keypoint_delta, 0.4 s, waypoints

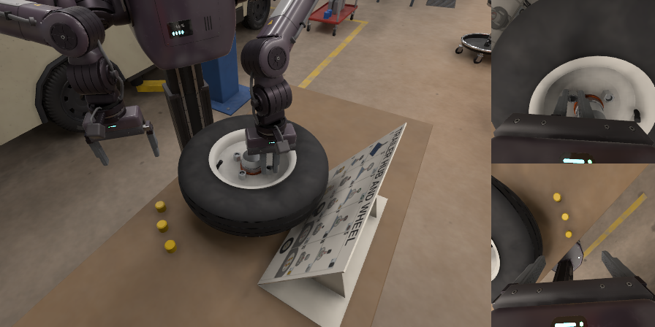R -294 443 480, 0 100 2, -98 1 -21, 110. L 42 507 487, 0 100 0, -99 0 -12, 18. Base. Camera 664, -3 71 71, 100 4 0

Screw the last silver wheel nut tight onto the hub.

R500500500 L499500500484499507514499491 B500500500
